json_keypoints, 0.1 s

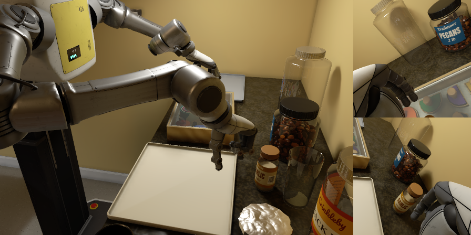R 677 -329 163, 0 0 -100, 71 71 0, 33, tips 13 17 134, 16 85 135, 7 47 80, -11 43 71. L 550 131 148, 1 1 -100, -96 -29 -1, 47, tips 13 -19 134, 25 -82 135, 7 -82 135, -11 -43 71. Base. Camera 683 -887 573, -20 85 -48, 97 23 -1
{"right": {"points": [677.0, -328.7, 282.8, 657.9, -347.6, 162.9, 695.7, -309.9, 162.8], "thumb": [13.0, 16.5, 133.8], "index": [16.1, 85.1, 135.4], "middle": [6.9, 47.1, 79.9], "ring": [-10.6, 43.1, 70.9]}, "left": {"points": [549.1, 128.9, 268.3, 518.0, 120.6, 147.9, 582.2, 140.4, 148.7], "thumb": [13.4, -19.0, 134.1], "index": [25.2, -82.4, 135.4], "middle": [7.1, -82.3, 135.1], "ring": [-10.6, -43.4, 71.3]}, "base": [0.0, 0.0, 0.000]}

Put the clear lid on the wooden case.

{"right": {"points": [677.0, -328.6, 283.0, 657.9, -347.4, 163.1, 695.6, -309.9, 163.0], "thumb": [12.9, 16.6, 133.8], "index": [16.1, 84.6, 135.4], "middle": [6.9, 47.1, 80.0], "ring": [-10.7, 43.3, 70.8]}, "left": {"points": [549.5, 128.4, 286.3, 517.9, 120.1, 166.1, 582.1, 139.8, 166.6], "thumb": [13.4, -19.1, 134.0], "index": [25.2, -82.2, 135.4], "middle": [7.1, -82.4, 135.0], "ring": [-10.6, -43.4, 71.4]}, "base": [-0.2, 0.1, 0.000]}
